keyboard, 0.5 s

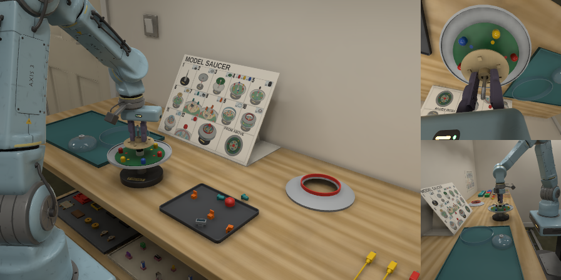R -211 420 970, 0 100 0, -98 0 18, 21. Base. Camera 552, 0 41 91, 100 0 0

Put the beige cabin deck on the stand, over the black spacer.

> f5 x21
